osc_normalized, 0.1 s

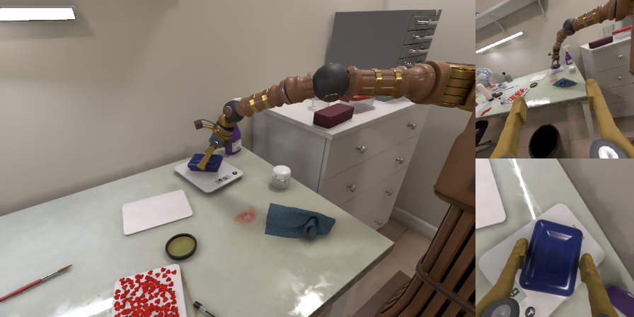R 536 -720 64, 38 -35 -86, -68 -73 0, 89. L 417 112 229, 10 -99 -7, -99 -10 -6, 100. Camera 875 3 507, -48 -73 -49, -83 56 -2

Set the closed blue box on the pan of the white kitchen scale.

[0.003, -0.004, -0.010, 0.000, 0.000, 0.000, -0.58, 0.000, 0.000, 0.000, 0.000, 0.000, 0.000, -1.00]
